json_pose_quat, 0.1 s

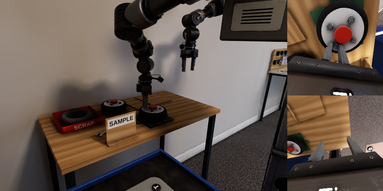R 440 -299 1066, 0 0 -100, -26 -96 0, 70. L 500 58 915, 0 0 -100, -72 70 0, 19. Base. Camera -46 770 1255, 59 -75 -30, -79 -62 1
{"right": {"position": [0.440, -0.299, 1.066], "rotation": [0.000, 0.991, -0.133, 0.000], "gripper": 0.070}, "left": {"position": [0.500, 0.058, 0.915], "rotation": [0.001, 0.389, -0.921, 0.000], "gripper": 0.019}, "base": [0.000, 0.000, 0.000]}

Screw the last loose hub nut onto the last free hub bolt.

{"right": {"position": [0.440, -0.300, 1.066]}, "left": {"rotation": [0.002, 0.452, -0.892, 0.000], "gripper": 0.010}}
